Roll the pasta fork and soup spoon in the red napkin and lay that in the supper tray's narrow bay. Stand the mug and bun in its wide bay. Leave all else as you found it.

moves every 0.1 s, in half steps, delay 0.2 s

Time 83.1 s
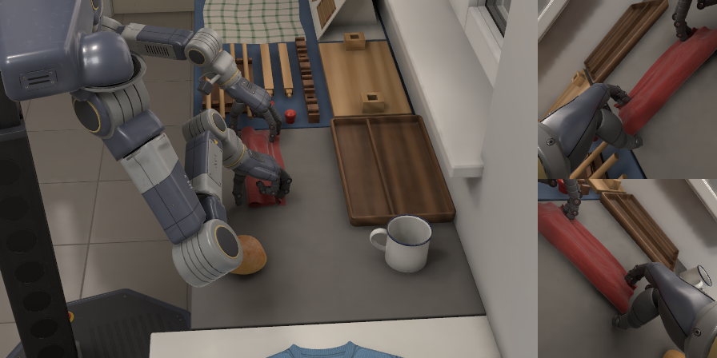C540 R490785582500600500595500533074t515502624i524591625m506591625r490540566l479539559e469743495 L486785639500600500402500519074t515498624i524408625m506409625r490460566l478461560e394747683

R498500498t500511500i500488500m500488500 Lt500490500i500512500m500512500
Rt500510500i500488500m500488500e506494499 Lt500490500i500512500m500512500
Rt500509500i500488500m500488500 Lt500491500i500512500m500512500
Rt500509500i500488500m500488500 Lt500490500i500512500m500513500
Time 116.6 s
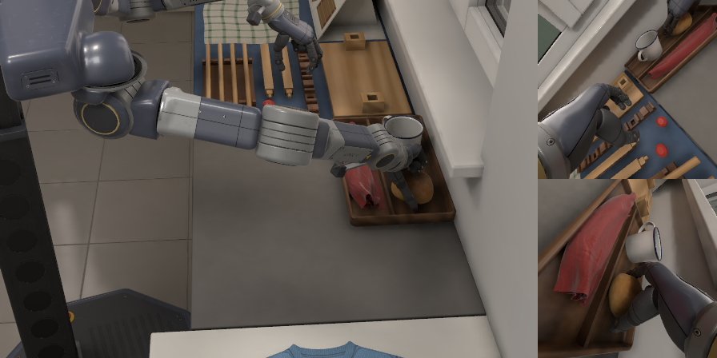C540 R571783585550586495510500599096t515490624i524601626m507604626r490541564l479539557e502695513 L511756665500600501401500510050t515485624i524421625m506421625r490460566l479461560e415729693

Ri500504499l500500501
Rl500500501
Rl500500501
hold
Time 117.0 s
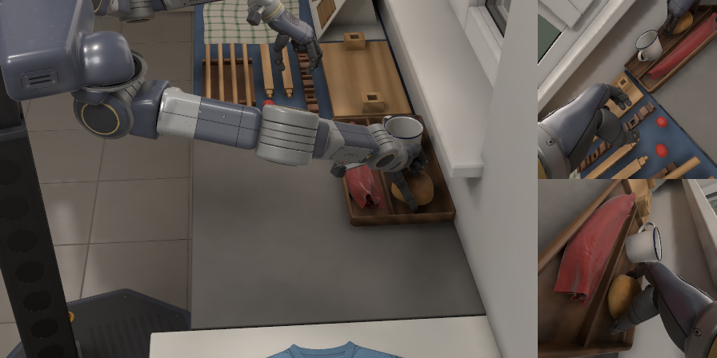C540 R571783585550586495510500599096t515490624i524601626m507604626r490540565l479539559e502695513 L511756665500600501401500510050t515485624i524421625m506421625r490460566l479461560e415729693

hold
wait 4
Re497518494
Re494536485
Re492540485
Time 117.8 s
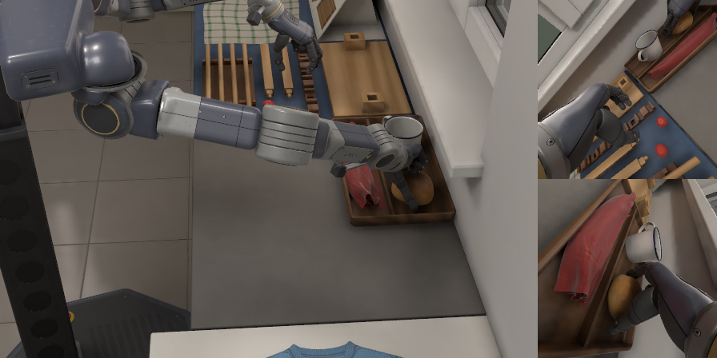C540 R571783585550586495510500599096t515490624i524604625m507604626r490541566l479539559e502695513 L511756665500600501401500510050t515485624i524421625m506421625r490460566l479461560e415729693

Re490542485
Re488548486
Re487548488
Re485552492
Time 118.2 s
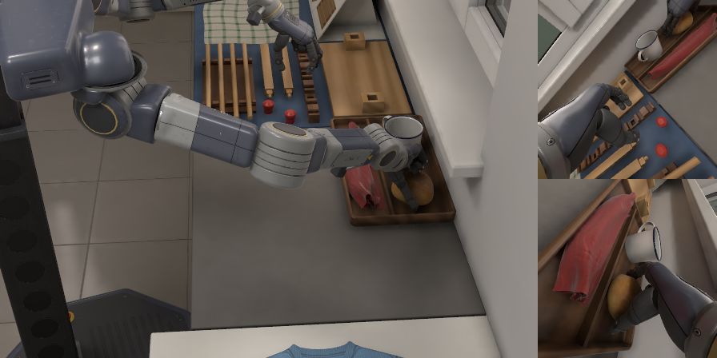C540 R571783585550587495510500599096t515490624i524604625m507604626r490541566l479539559e499705508 L511756665500600501401500510050t515485624i524421625m506421625r490460566l479461560e415729693

Re483556494
Re482554500
Re481556504
Re479556508
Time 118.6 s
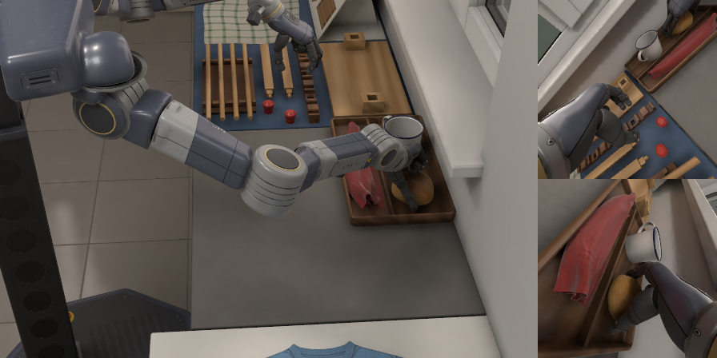C540 R571783585550587495511500599096t515490624i524604625m507604626r490541566l479539559e496713506 L511756665500600501401500510050t515485624i524421625m506421625r490460566l479461560e415729693

Re478556514
R494492501e482544512
R488484501e490524503
R482470502e495504491
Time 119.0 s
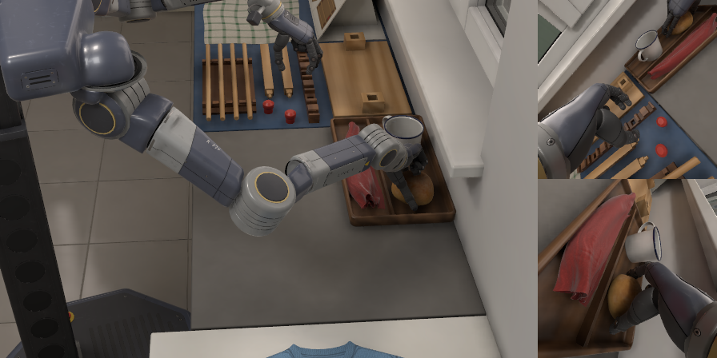C540 R571782585550587495510500599096t515490624i524604625m507604626r490541566l479539559e491728507 L511756665500600501401500510050t515485624i524421625m506421625r490460566l479461560e415729693

R473452503
R462442497500502502500
R451442490502506504500
R440444477501512506500
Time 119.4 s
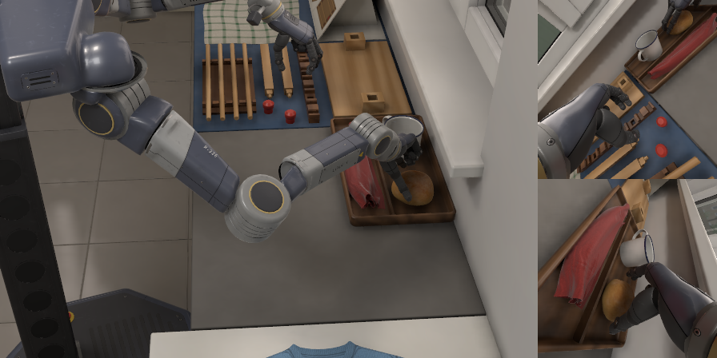C540 R567775586550586495511500599096t515490624i524604625m507604626r490541566l479539559e489728505 L511756665500600501401500510050t515485624i524421625m506421625r490460566l479461560e415729693

R430448461503518508500
R421452452503524510500e466496448
R416454448503526512500e464494449
R416456448502524514500e463496453
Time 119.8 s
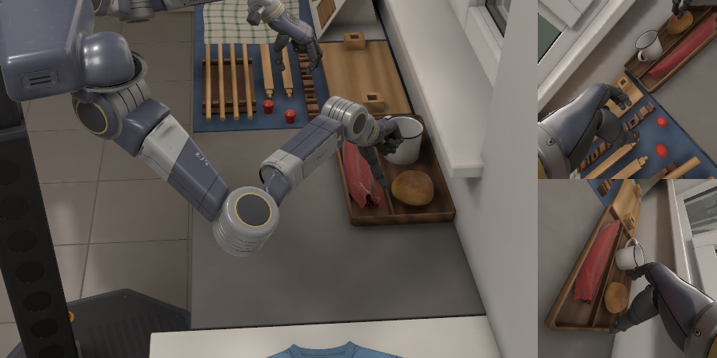C540 R553763579545589492521498598096t515490624i524604625m507604626r490541566l479539559e485726495 L511756665500600500401500511050t515485624i524421625m506421625r490460566l479461560e415729693

R419460450504524515500e463498459
R435466458503522512500
R451474470501514508500
R472486483499508506500
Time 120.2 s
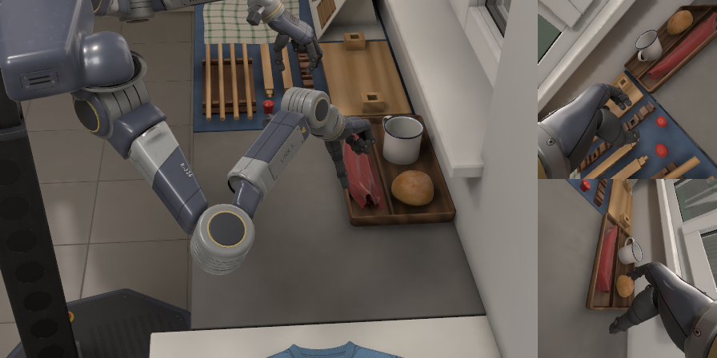C540 R534753567534593486541499591096t515490624i524604625m507604626r490541566l479539559e474726483 L511756665500600501401500510050t515485624i524421625m506421625r490460566l479461560e415729693

R489494493
hold
R498500500
hold
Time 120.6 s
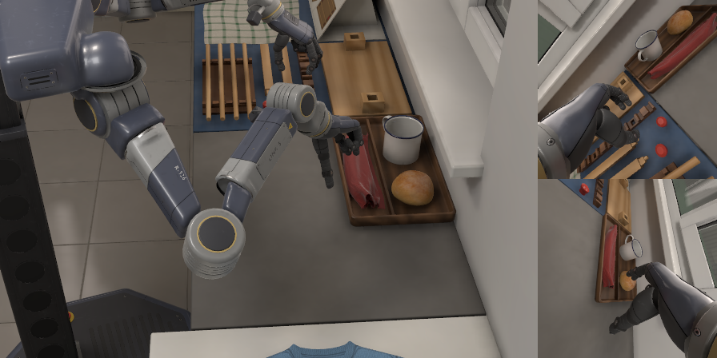C540 R530751565531594485544500590096t515490624i524604625m507604626r490541566l479539559e473725481 L511756665500600501401500510050t515485624i524421625m506421625r490460566l479461560e415729693

hold
hold
hold
hold
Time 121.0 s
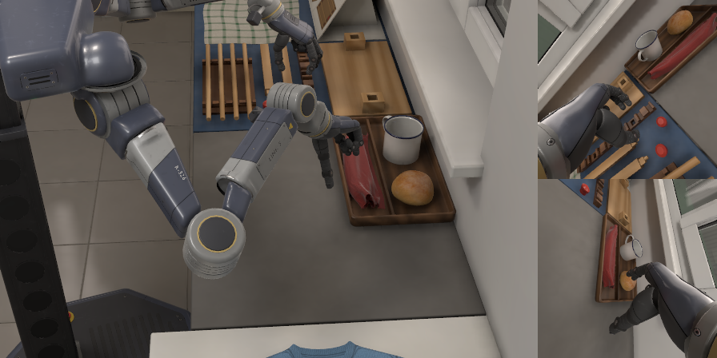C540 R530751565531594485544500590096t515490624i524604625m507604626r490541566l479539559e473725481 L511756665500600501401500510050t515485624i524421625m506421625r490460566l479461560e415729693

hold
hold
hold
hold
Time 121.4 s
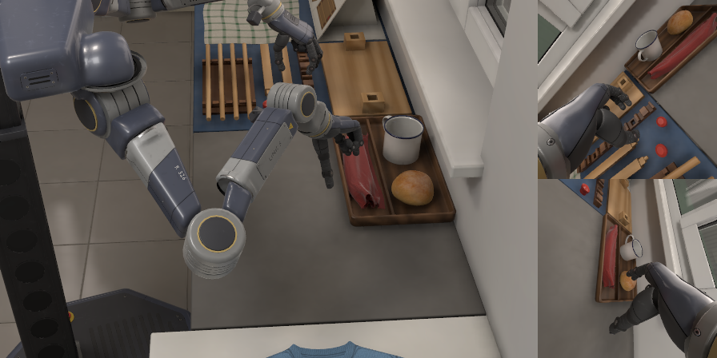C540 R530751565531594485544500590096t515490624i524604625m507604626r490541566l479539559e473725481 L511756665500600501401500510050t515485624i524421625m506421625r490460566l479461560e415729693

done
